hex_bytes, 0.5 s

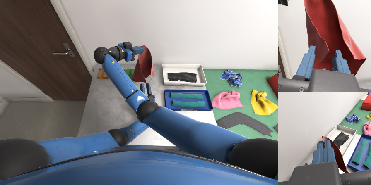R 12 467 536, 78 31 54, 59 -8 -80, 2. L 37 675 442, -16 -50 85, 81 43 40, 38. Base. Head 0 60. Camera 896, 0 87 50, 100 0 0

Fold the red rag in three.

800800800800800800FFF8038008FA800800800993800800800800800
